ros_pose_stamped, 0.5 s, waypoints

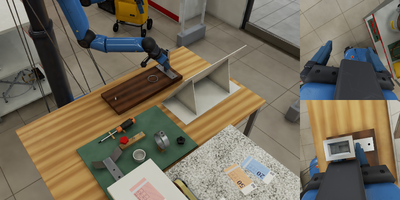R 560 -273 82, 46 27 -85, 51 -86 -1, 31. L 485 216 183, 26 0 -97, -12 -99 -3, 94. Base. Camera 316 -1479 1073, 9 69 -72, 99 -14 -1
right_pose: {position: {x: 0.5599, y: -0.2735, z: 0.0824}, orientation: {x: -0.927, y: -0.252, z: -0.266, w: 0.075}}
right_gripper: {position: 0.0308}
left_pose: {position: {x: 0.4851, y: 0.2155, z: 0.1827}, orientation: {x: -0.990, y: 0.060, z: -0.129, w: 0.008}}
left_gripper: {position: 0.0940}
base: {forward: 0.0000, left: 0.0000, turn_left: 0.000}

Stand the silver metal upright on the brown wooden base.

right_pose: {position: {x: 0.5591, y: -0.2735, z: 0.0802}, orientation: {x: -0.926, y: -0.256, z: -0.266, w: 0.076}}
right_gripper: {position: 0.0518}
left_pose: {position: {x: 0.4846, y: 0.2157, z: 0.1830}, orientation: {x: -0.990, y: 0.060, z: -0.129, w: 0.008}}
base: {forward: -0.0001, left: 0.0000, turn_left: 0.000}
